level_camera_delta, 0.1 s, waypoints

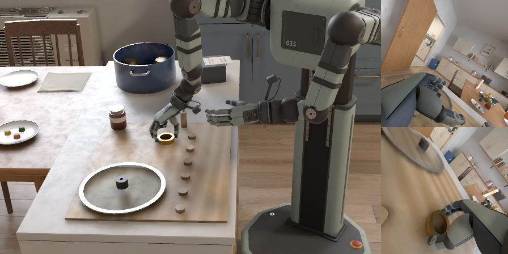R -128 968 1650, -1 100 -1, -97 -1 -24, 54, tips 12 7 104, 20 74 106, 5 72 105, -8 34 55. L 47 739 1409, -71 14 69, 70 1 72, 71, tips 13 2 104, 18 -81 105, 3 -81 105, -11 -82 102. Base. Camera 1792, -2 49 87, 100 5 0

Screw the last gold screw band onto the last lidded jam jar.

R500499500500501500486t501509499i500498500m500497499r500500500 L500500500t499502500i500500500m500500500r500498500 B500500500
